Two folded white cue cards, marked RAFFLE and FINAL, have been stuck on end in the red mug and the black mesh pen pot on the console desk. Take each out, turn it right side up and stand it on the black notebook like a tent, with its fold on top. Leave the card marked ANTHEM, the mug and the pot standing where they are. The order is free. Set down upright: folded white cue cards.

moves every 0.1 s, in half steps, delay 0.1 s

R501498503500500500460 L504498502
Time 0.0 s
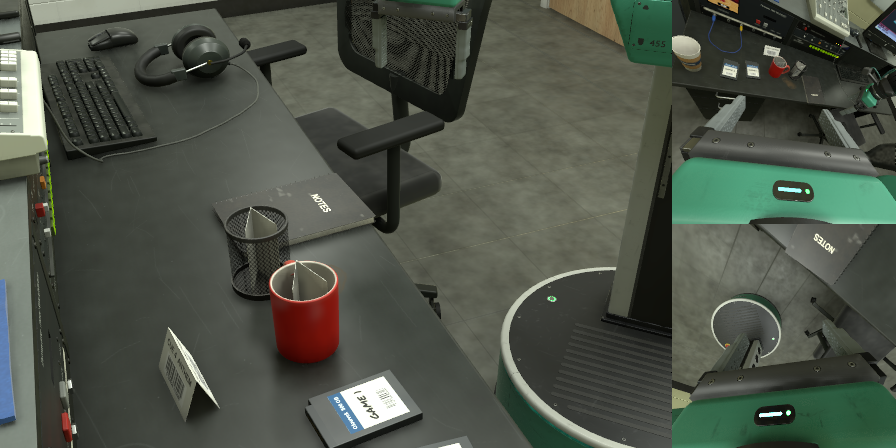C533 R526611520501600501410500543110e494547607 L593562429416555503485472595110e703598416

R489500495496506498460
R471504481493518497460
R446506465487538490460
R421506452483560479460
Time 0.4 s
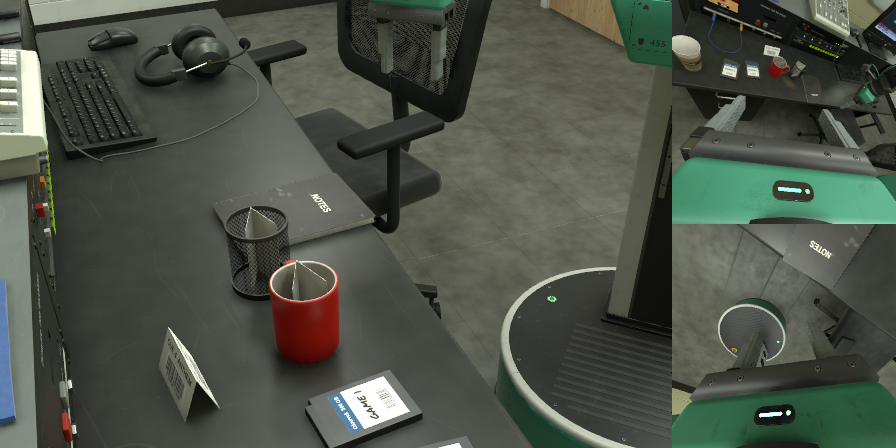C533 R522612517503600497414504551056e494547607 L593562429416555503485472595110e703598416

R406502445482576472466
R402500444483586464500
R403498442484590456500
R407496443487590450500
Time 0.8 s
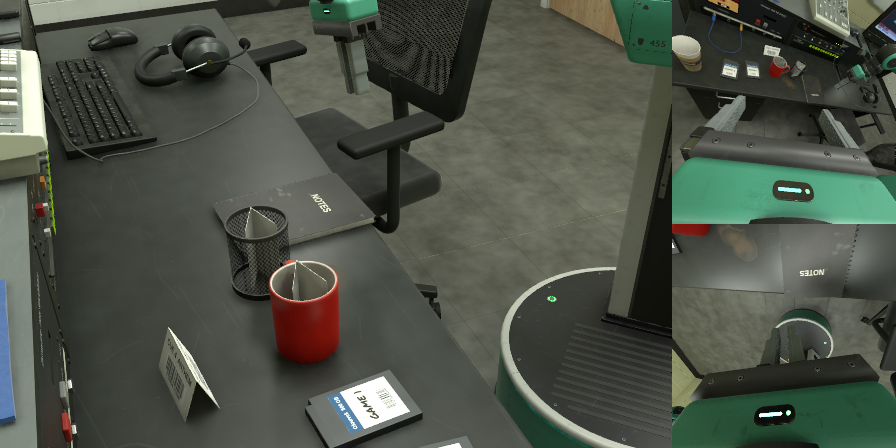C533 R501613505519596479460528588012e495547609 L593562429416555503485472595110e703598416

R411496445491586446500
R415500445495584441500
R417506441500580436500
R416514437504576432500
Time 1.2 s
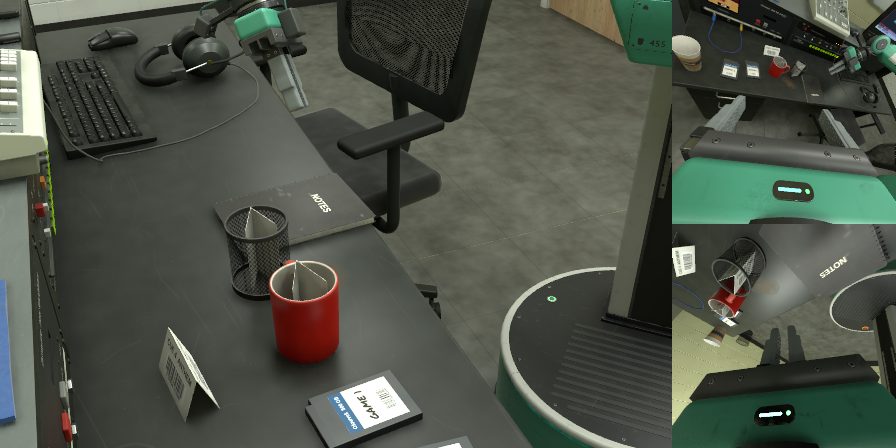C533 R481613492536582456534532589012e491560606 L593562429416555503485472595110e703598416

R424528434507564435500
R437540430507550444500
R457540439505530465500
R478532455502512486500
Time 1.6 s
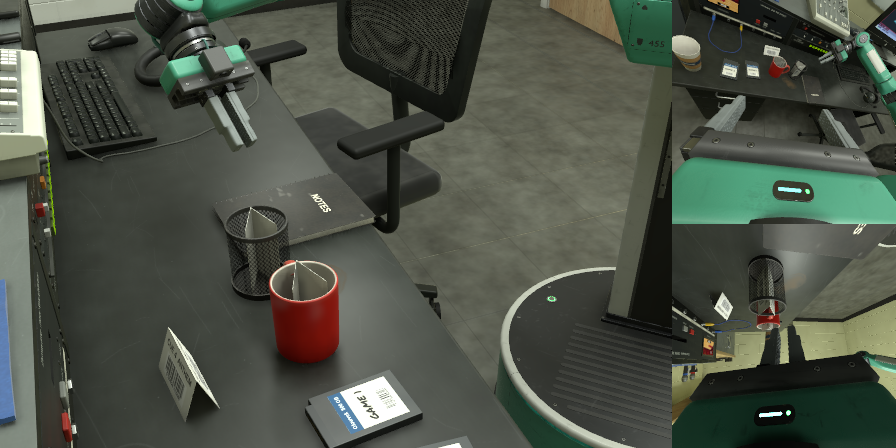C533 R465620478548566442576502565012e488589591 L592562429416555503485472595110e703598416

R493518475 L504498502
hold
hold
hold
